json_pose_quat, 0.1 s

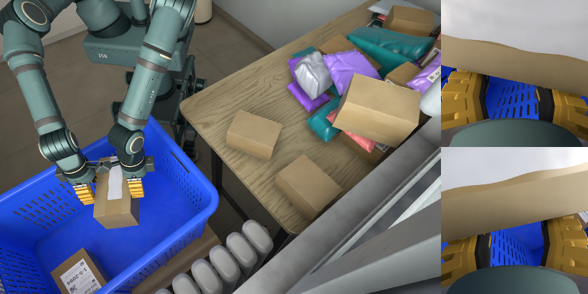R 712 33 247, 14 11 -98, 95 27 16, 51. L 675 162 246, 16 -3 -99, -95 -27 -15, 49. Camera 1010 447 1021, -54 -6 -84, -13 99 1
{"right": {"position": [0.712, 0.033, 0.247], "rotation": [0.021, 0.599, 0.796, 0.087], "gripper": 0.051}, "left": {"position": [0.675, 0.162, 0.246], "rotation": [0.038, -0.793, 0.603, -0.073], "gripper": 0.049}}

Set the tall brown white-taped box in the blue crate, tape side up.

{"right": {"position": [0.709, 0.042, 0.193], "rotation": [0.016, 0.597, 0.797, 0.091], "gripper": 0.049}, "left": {"position": [0.676, 0.153, 0.193], "rotation": [0.037, -0.792, 0.603, -0.082]}}
